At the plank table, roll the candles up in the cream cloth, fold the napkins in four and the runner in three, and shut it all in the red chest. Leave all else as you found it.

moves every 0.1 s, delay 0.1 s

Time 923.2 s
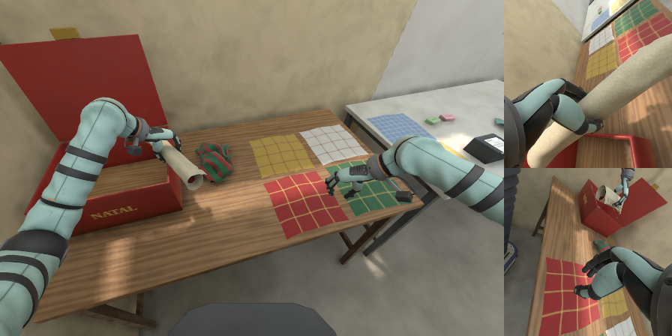C548 R563617333500600501407500537026t512520605i518559605m503559605e626572266 L439607362500600500435500424028t513484604i518444606m503444605e401593283 E500546

L495497494500497500500 B500504489
L495498495 B500504490
L495498495500499500500 B500504491
L496498495500498500500 B500503492
L497498496 B500502493
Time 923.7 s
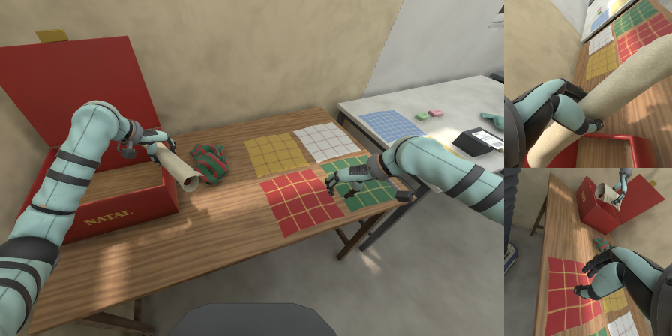C548 R563617333500600501407500537026t512520605i518559605m503559605e626572266 L436606359500600500438500421028t513484604i518444606m503444605e398594281 E500546

L498498497500499500500 B500502494
L498498497 B500502496
L498497497 B500501497
hold
hold
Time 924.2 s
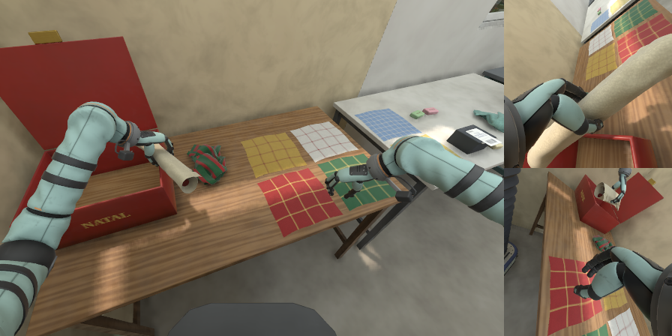C548 R563617333500600501407500537026t512520605i518559605m503559605e626572266 L435606359501600500439500421028t513484604i518444606m503444605e397594280 E500546

L500498498500499500500 B500501499
L499498498 B500501498
L498498497 B500501497
L497498496500499500500 B500502496
L497497496 B500502494
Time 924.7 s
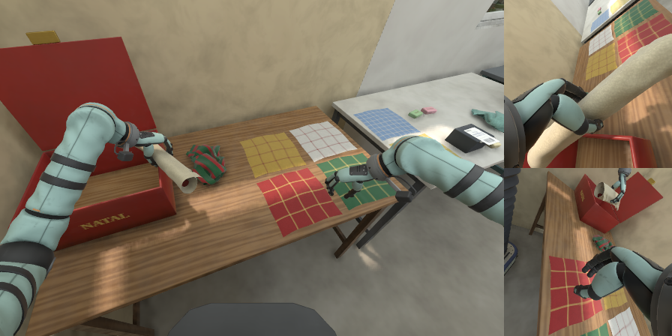C548 R563617333500600501407500537026t512520605i518559605m503559605e625572266 L434606358500600500440500420028t513484604i518444606m503444605e396594279 E500546

L496498496500499500500 B500503493
L496498495500498500500 B500503492
L495498495500498500500 B500503491
L495498494500498500500 B500504491
L495497494500498500500 B500505490
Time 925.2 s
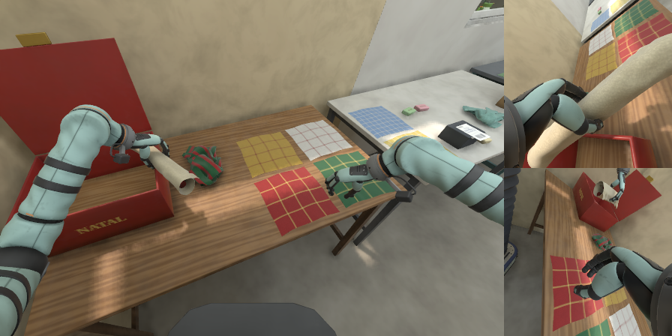C548 R563617333500600501407500537026t512520605i518559605m503559605e625572266 L432606356500600500443500418028t513484604i518444606m503444605e395595277 E500546

L494498493500498500500e499503495 B500505488
L494498492500498500500 B500505487
L494498492500497500500 B500505487
L493498492500497500500 B500505486
L494497492500497500500 B500506485
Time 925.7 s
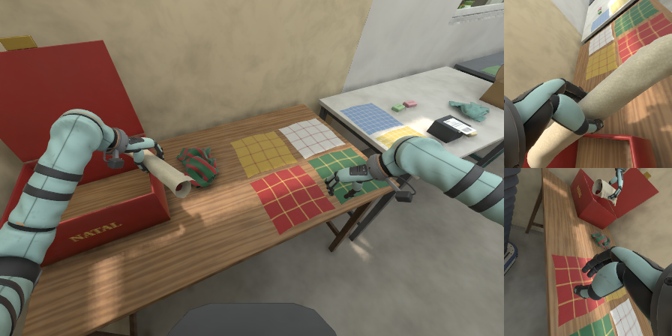C548 R563617334500600501407500537026t512520605i518559605m503559605e626572266 L429606352500600500447500415028t513484604i518444606m503444605e393596273 E500546

L494498492500497500500 B501506484
L492498491500497500500 B501506484
L492498491500497500500 B500506484
L493498490500497500500 B500507483
L493497489500497500500 B500507483
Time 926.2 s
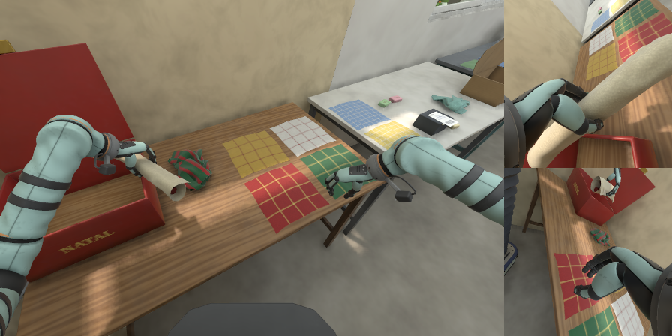C548 R563617333500600501407500537026t512520605i518559605m503559605e625572266 L425606348500600500452500412028t513484604i518444606m503444605e389596267 E500546

L493498489499497500500 B500507483
L493498490499497500500 B500506483
L493498490500496500500 B500506482
L494498490500496500500 B500507482
L494498489500497500500 B500507483
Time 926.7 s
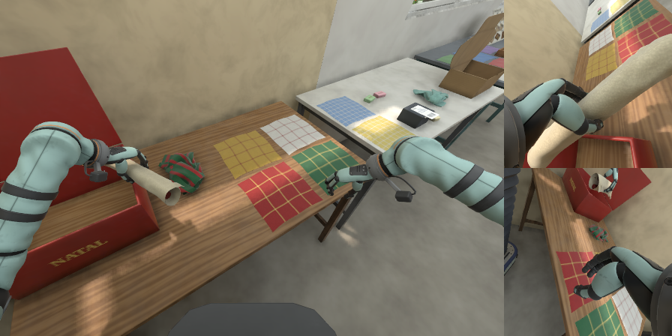C548 R563617334500600501407500537026t512520605i518559605m503559605e625572266 L421606343500600500458500409028t513484604i518444606m503444605e386596262 E500546

L493498489500497500500 B500507483
L494498489500497500500e498503491 B500507483
L494498490500497500500 B500506484
L495498491500497500500 B500506484
L496497491500497500500 B500506485
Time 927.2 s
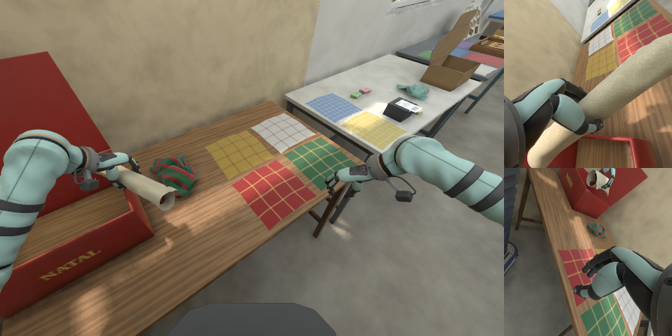C548 R563617334500600501407500537026t512520605i518559605m503559605e626572267 L418606338501600500464500407028t513484604i518444606m503444605e384597256 E500546

L495498490499497500500 B500506486
L495498490499497500500 B500505486
L496498491500497500500 B500505486
L497497492 B500505487
L496498492500498501500 B500505489
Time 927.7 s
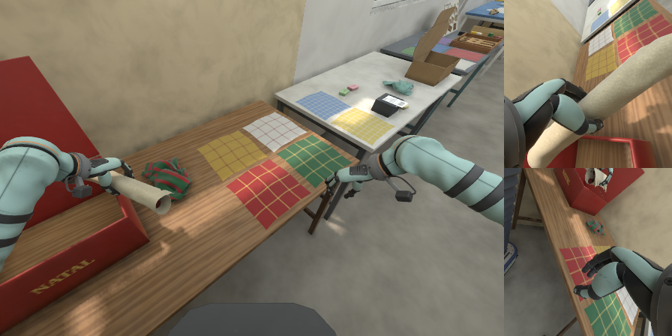C548 R563617334500600501407500537026t512520605i518559605m503559605e626572267 L415606333501600500469500405028t513484604i518444606m503444605e382596251 E500546

L497498493500498500500 B501504490
L497498494500498500500 B501504490
L498498495 B500503491
L498498494500499500500 B500503492
L499497494500498500500 B500503494
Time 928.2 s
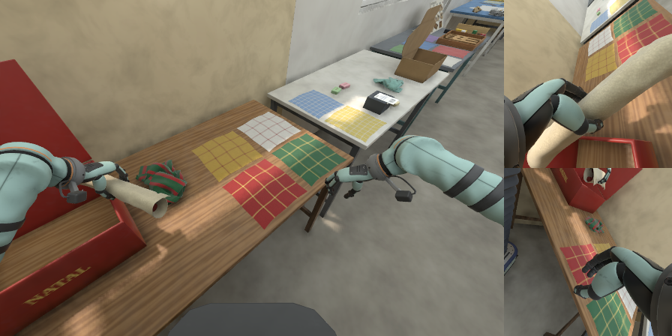C548 R563617334500600501407500537026t512520605i518559605m503559605e626572266 L413606330500600500472500404028t513484604i518444606m503444605e381596248 E500546

L499497495 B500502495
L499498497 B500501496
L500498498 B500501497
L500498498
L500498498500499500500 B500501499
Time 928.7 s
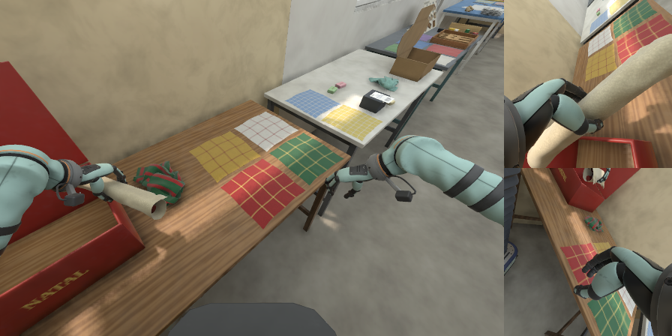C548 R563617334500600501407500537026t512520605i518559605m503559605e626572267 L413606329500600500473500404028t513484604i518444606m503444605e381596247 E500546

L499498497 B500501497
L498498495500499500500 B500502494
L499498495 B500502494
L499498497
hold
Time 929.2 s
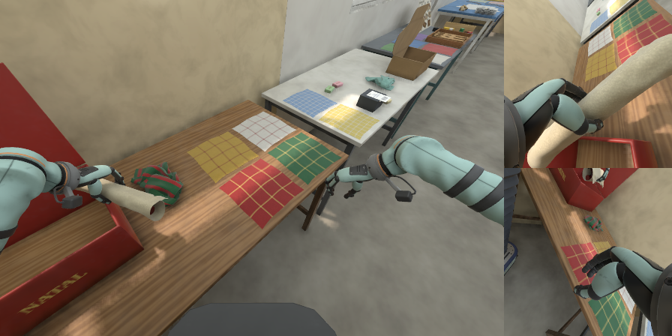C548 R563617334500600501407500537026t512520605i518559605m503559605e626572267 L412606328500600500474500403028t513484604i518444606m503444605e381595245 E500546

hold
hold
hold
hold
hold
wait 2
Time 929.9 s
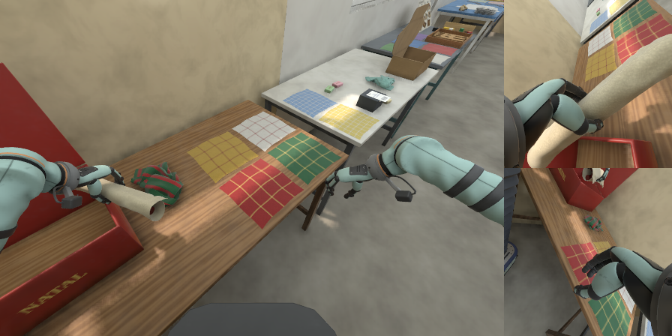C548 R563617334500600501407500537026t512520605i518559605m503559605e626572267 L412606328500600500474500403028t513484604i518444606m503444605e380595245 E500546

hold
E513501
E539502
E572504
E603505
E625507
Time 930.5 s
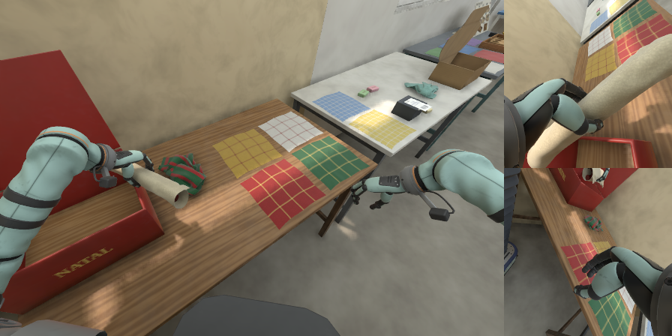C549 R587616314500600501420500560026t512520605i518559605m503559605e631572234 L440606347500600500450500413028t513484604i518444606m503444605e388595276 E515547

E633507
E626507
E605506
E572504
hold
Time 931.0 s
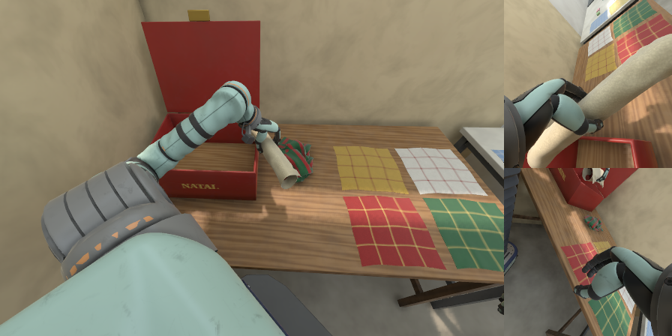C550 R620616247500600500471500596026t512520605i518559605m503559605e607572156 L521606361500600499409500459028t513484604i518444606m503444605e437595334 E551549

hold
hold
hold
hold
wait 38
L495498505500503500500
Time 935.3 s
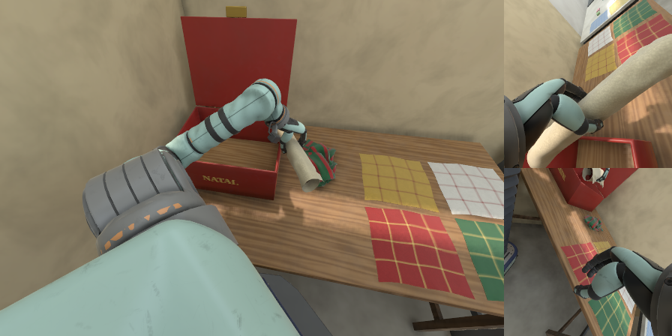C550 R621616241500600500476500597026t512520605i518559605m503559605e603572150 L528606360500600499406500465028t513484604i518444606m503444605e443595337 E554549

L491498511500505500500
L488498515500507500500
L486498517500508500500
L485498518500508500500
L485498518501508500500e498500499
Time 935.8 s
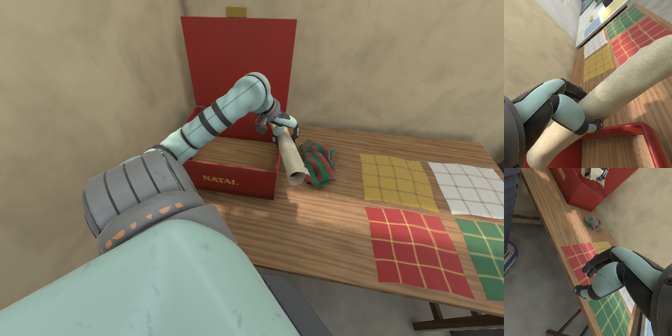C550 R621616241500600500476500597026t512520605i518559605m503559605e603572150 L522606368500600499403500478028t513484604i518444606m503444605e440593337 E554549

L486498519501508500500
L486499519500508500500
L486498518500508500500
L485498518501508500500
L485498518501508500500
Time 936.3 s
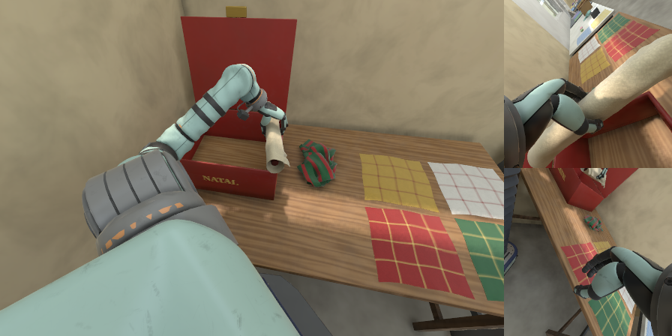C550 R621616241500600500476500597026t512520605i518559605m503559605e603572150 L514606379501600500400501494027t513484604i518444606m503444605e439591338 E554549

L486498518500508501500
L486499518500508501500e506495507
L486501517501508500500
L488504516501507500500
L489508514500506501500
